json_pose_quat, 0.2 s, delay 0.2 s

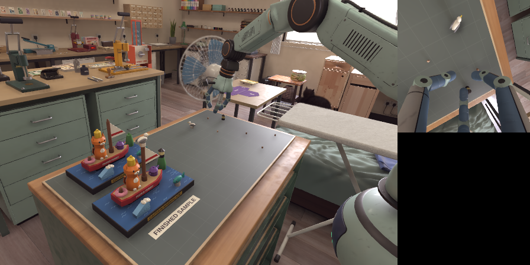R 643 -276 91, 22 2 -98, 56 -82 11, 35, tips 0 -26 146, 22 13 146, -22 13 146. Base. Camera 146 551 433, 51 -74 -44, -80 -60 6
{"arm": {"position": [0.643, -0.276, 0.091], "rotation": [0.024, 0.948, 0.298, 0.109], "gripper": 0.035, "thumb": [0.000, -0.026, 0.146], "index": [0.022, 0.013, 0.146], "middle": [-0.022, 0.013, 0.146]}, "base": [0.000, 0.000, 0.000]}

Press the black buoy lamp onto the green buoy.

{"arm": {"position": [0.634, -0.344, 0.060], "rotation": [0.015, 0.951, 0.299, 0.080], "gripper": 0.034}}
